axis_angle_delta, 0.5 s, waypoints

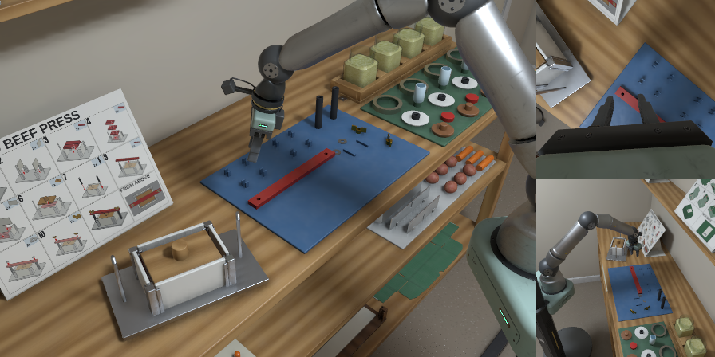R 562 -328 158, 24 -3 -97, -12 -99 0, 41. Base. Camera 624 676 892, -7 -77 -63, -99 10 -1

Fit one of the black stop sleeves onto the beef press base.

position: -11.1 -15.9 -0.1; rotation: -0.12 -0.99 0.12 8.8
base: 0.0 0.0 0.0
